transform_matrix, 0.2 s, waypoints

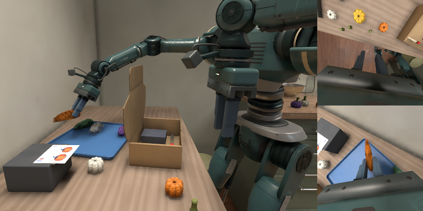R 687 -234 111, 54 23 -81, 41 -91 1, 16. L 384 247 198, 0 -1 -100, -28 -96 1, 30. Base. Camera 641 536 337, -36 -90 -26, -93 36 2
right matrix: 0.738 0.410 0.537 0.687 0.337 -0.912 0.234 -0.234 0.585 0.008 -0.811 0.111; gripper: 0.016
left matrix: 0.960 -0.279 0.003 0.384 -0.279 -0.960 -0.010 0.247 0.006 0.008 -1.000 0.198; gripper: 0.030
base: 0.000 0.000 0.000

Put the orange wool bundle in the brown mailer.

right matrix: 0.746 0.402 0.531 0.683 0.331 -0.916 0.229 -0.235 0.578 0.005 -0.816 0.112; gripper: 0.014
left matrix: 0.960 -0.279 0.002 0.384 -0.279 -0.960 -0.010 0.247 0.005 0.009 -1.000 0.198
